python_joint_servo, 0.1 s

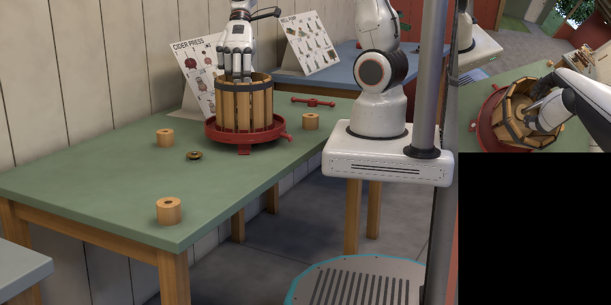R joints 21 9 110 -117 -101 81, 460 -38 936, 1 1 -100, -17 99 1, 52, tips 22 29 177, 34 103 178, 9 103 178, -14 57 87, -31 56 79. Torso joints 420. Base. Camera -25 1487 1302, 31 -89 -34, -95 -32 -3
arm.servo_j([0.363, 0.149, 1.912, -2.038, -1.763, 1.407])
arm.gripper.move(0.052)
arm.move_thumb(0.022, 0.029, 0.177)
arm.move_index(0.034, 0.103, 0.178)
arm.move_middle(0.009, 0.103, 0.178)
arm.move_ring(-0.014, 0.057, 0.087)
arm.move_little(-0.031, 0.056, 0.079)
torso.move(0.420)
base.move(0.000, 0.000, 0.000)

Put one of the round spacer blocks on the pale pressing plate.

arm.move_thumb(0.022, 0.030, 0.177)
arm.move_middle(0.009, 0.104, 0.178)
arm.move_ring(-0.014, 0.057, 0.093)
arm.move_little(-0.030, 0.055, 0.084)
